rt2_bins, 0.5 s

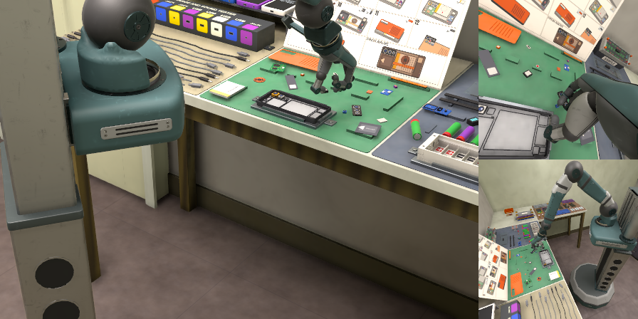R 537 216 50, -18 6 -98, 96 22 -16, 14, tips 17 25 107, 17 64 108, 7 43 74. Base. Camera -100 -1131 767, 26 82 -51, 95 -30 0

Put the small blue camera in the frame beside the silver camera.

0 135 127 128 98 98 190 248 128 131 127 129 123 126 128 128 128 128 128 128
